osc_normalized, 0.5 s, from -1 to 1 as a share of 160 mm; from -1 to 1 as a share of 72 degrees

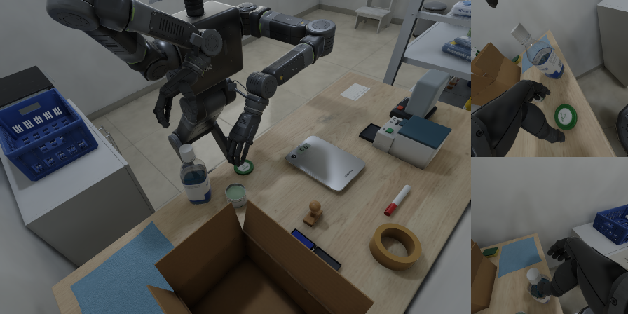R 297 -314 1172, 55 -38 -75, -58 -82 0, 62, tips 15 9 124, 21 85 125, 4 86 126, -12 86 122, -27 88 109. L 358 -161 985, 0 0 -100, -16 99 0, 88, tips 15 5 124, 21 -98 126, 4 -98 125, -13 -99 122, -27 -97 106. Camera 844 -557 1596, -56 42 -71, 67 73 -9

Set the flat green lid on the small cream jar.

[0.000, 0.002, 0.000, 0.000, 0.000, 0.000, -0.30, 0.000, 0.000, 0.000, 0.000, 0.000, 0.000, 0.000, 0.000, 0.000, 0.000, 0.000, 0.000, 0.000, 0.000, 0.000, -0.003, 0.006, -0.352, -0.005, -0.002, -0.001, -0.82, 0.000, 0.000, 0.000, 0.000, 0.000, 0.000, 0.000, 0.000, 0.000, 0.000, 0.000, 0.000, 0.000, 0.000, 0.000]
